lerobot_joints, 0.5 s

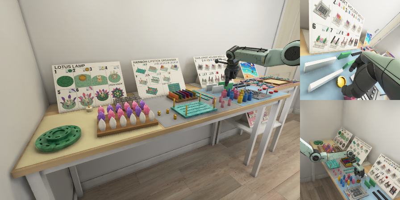R joints -3 38 57 -31 -70 54, 806 -54 85, 2 -3 -100, 68 -74 4, 34, tips 20 19 149, 20 91 150, 8 53 90, -14 48 80. Torso joints 782. Base. Camera -94 756 357, 91 -20 -36, -22 -98 -2
{"j1.pos": -2.8, "j2.pos": 38.1, "j3.pos": 56.8, "j4.pos": -31.1, "j5.pos": -70.4, "j6.pos": 54.4, "grip.pos": 29, "thumb_x.pos": 19.7, "thumb_y.pos": 19.2, "thumb_z.pos": 148.7, "index_x.pos": 20.2, "index_y.pos": 91.1, "index_z.pos": 150.0, "middle_x.pos": 7.8, "middle_y.pos": 52.7, "middle_z.pos": 89.6, "ring_x.pos": -13.9, "ring_y.pos": 48.3, "ring_z.pos": 79.6, "t1.pos": 782.3, "forward.pos": 0.0, "left.pos": 0.0, "turn_left.pos": 0.0}

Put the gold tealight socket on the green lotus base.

{"j1.pos": -2.6, "j2.pos": 39.3, "j3.pos": 50.5, "j4.pos": -33.7, "j5.pos": -67.0, "j6.pos": 59.5, "grip.pos": 32, "thumb_x.pos": 19.8, "thumb_y.pos": 17.2, "thumb_z.pos": 148.4, "index_x.pos": 19.6, "index_y.pos": 94.1, "index_z.pos": 150.3, "middle_x.pos": 7.7, "middle_y.pos": 52.8, "middle_z.pos": 90.3, "ring_x.pos": -14.1, "ring_y.pos": 48.2, "ring_z.pos": 79.8, "t1.pos": 782.3, "forward.pos": 0.0, "left.pos": 0.0, "turn_left.pos": 0.0}
